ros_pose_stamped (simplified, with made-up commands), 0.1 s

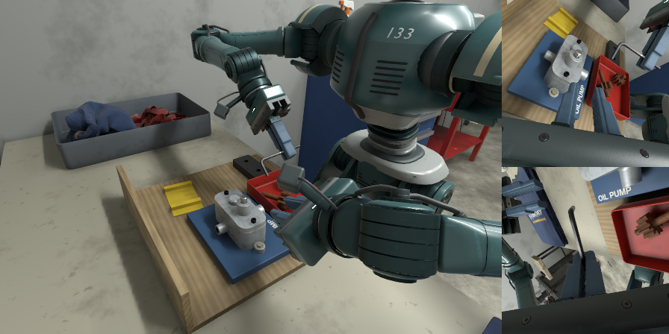R 343 26 173, -4 75 -67, -13 -66 -74, 4. L 437 135 146, -12 -86 -50, -92 -8 37, 20. Base. Camera 675 396 432, -47 -72 -51, -84 55 1
right_pose: {position: {x: 0.3429, y: 0.0256, z: 0.1726}, orientation: {x: -0.911, y: 0.050, z: 0.043, w: 0.407}}
right_gripper: {position: 0.0038}
left_pose: {position: {x: 0.4370, y: 0.1349, z: 0.1458}, orientation: {x: 0.697, y: -0.513, z: 0.236, w: 0.442}}
left_gripper: {position: 0.0200}
base: {forward: 0.0000, left: 0.0000, turn_left: 0.000}

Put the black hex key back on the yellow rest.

right_pose: {position: {x: 0.3299, y: 0.0067, z: 0.1737}, orientation: {x: -0.871, y: 0.001, z: 0.024, w: 0.490}}
right_gripper: {position: 0.0004}
left_pose: {position: {x: 0.3985, y: 0.1280, z: 0.1732}, orientation: {x: 0.756, y: -0.421, z: 0.190, w: 0.464}}
base: {forward: 0.0001, left: 0.0002, turn_left: 0.000}
